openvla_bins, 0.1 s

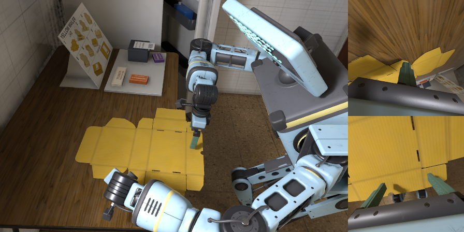R 75 76 1132, -18 74 65, 4 -65 76, 110. L -158 225 919, -11 19 98, -75 -66 4, 0. Base. Camera 1577, 8 -75 -65

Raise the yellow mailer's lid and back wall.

132 138 129 128 128 128 255 124 128 131 146 132 104 0 128 128 128
